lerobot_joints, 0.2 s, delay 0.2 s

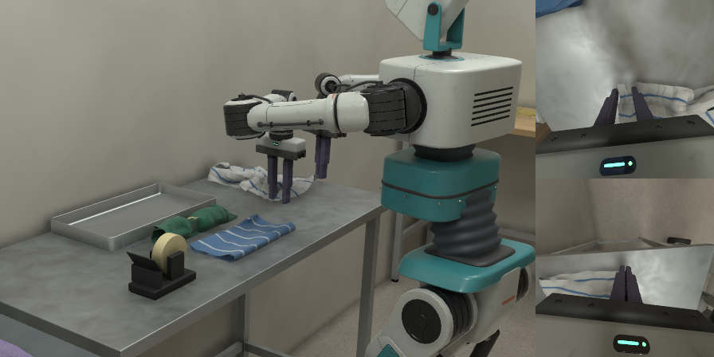R joints 81 30 -85 86 -97 89 148, 508 -131 854, 0 3 -100, -100 3 1, 2. L joints 80 24 -88 90 -99 86 165, 477 75 834, 1 -3 -100, 99 15 0, 32. Torso joints 334. Base. Camera -838 1486 1446, 67 -69 -28, -71 -70 3
{"right_j1.pos": 80.6, "right_j2.pos": 29.6, "right_j3.pos": -84.8, "right_j4.pos": 86.1, "right_j5.pos": -96.9, "right_j6.pos": 88.6, "right_j7.pos": 147.5, "right_grip.pos": 1, "left_j1.pos": 79.5, "left_j2.pos": 24.1, "left_j3.pos": -87.9, "left_j4.pos": 90.4, "left_j5.pos": -99.3, "left_j6.pos": 86.1, "left_j7.pos": 164.9, "left_grip.pos": 25, "t1.pos": 334.4, "forward.pos": 0.0, "left.pos": 0.0, "turn_left.pos": 0.0}

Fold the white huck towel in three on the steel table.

{"right_j1.pos": 80.6, "right_j2.pos": 29.6, "right_j3.pos": -84.8, "right_j4.pos": 86.0, "right_j5.pos": -96.9, "right_j6.pos": 88.6, "right_j7.pos": 147.5, "right_grip.pos": 2, "left_j1.pos": 79.5, "left_j2.pos": 23.6, "left_j3.pos": -87.8, "left_j4.pos": 88.8, "left_j5.pos": -98.9, "left_j6.pos": 86.1, "left_j7.pos": 163.7, "left_grip.pos": 21, "t1.pos": 334.3, "forward.pos": 0.0, "left.pos": 0.0, "turn_left.pos": 0.0}
